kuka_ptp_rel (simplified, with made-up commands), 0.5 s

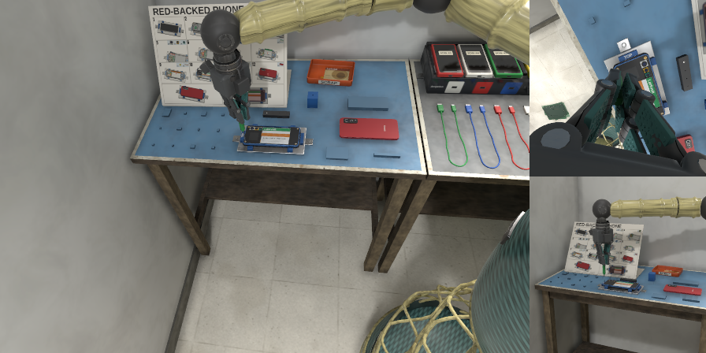R joints 92 21 88 82 92 90 65, 828 31 959, 0 -1 -100, -6 -100 1, 6. Torso joints 626. Base. Camera 271 425 1585, 46 -37 -81, -72 -69 -9

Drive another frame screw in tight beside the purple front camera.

PTP_REL {A1 1.42, A2 -0.12, A3 -2.14, A4 -0.07, A5 1.56, A6 -1.33, A7 55.02}
GRIP(0.0)
